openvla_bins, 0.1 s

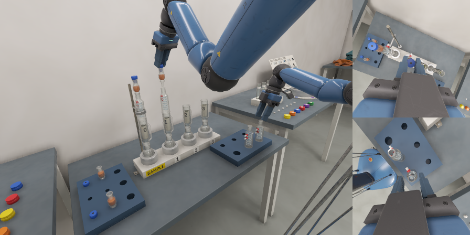R 431 -7 858, -25 91 34, -12 -37 92, 42. L -67 -227 710, -28 69 66, 68 -34 65, 21. Camera 533, -9 -92 -39

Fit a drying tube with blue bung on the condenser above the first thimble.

129 133 130 128 128 128 115 129 134 130 128 128 128 33
